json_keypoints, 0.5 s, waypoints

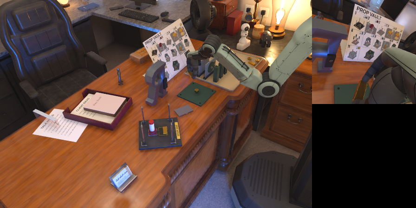R 614 -8 199, 11 5 -99, 63 -78 3, 29, tips 20 22 149, 19 86 150, 8 54 75, -14 51 68. Base. Camera 272 1117 983, 35 -68 -65, -91 -40 -8
{"arm": {"points": [601.2, -14.2, 317.8, 599.0, 10.9, 197.9, 629.6, -27.3, 199.4], "thumb": [19.5, 22.1, 148.6], "index": [19.4, 86.1, 149.8], "middle": [8.3, 54.2, 75.5], "ring": [-13.5, 51.5, 67.5]}, "base": [0.0, 0.0, 0.000]}

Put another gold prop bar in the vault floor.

{"arm": {"points": [641.8, 175.0, 316.9, 647.2, 194.7, 197.5, 664.7, 165.8, 198.3], "thumb": [20.5, 34.2, 146.8], "index": [20.7, 76.5, 148.1], "middle": [8.3, 53.4, 76.1], "ring": [-13.5, 51.1, 67.8]}}
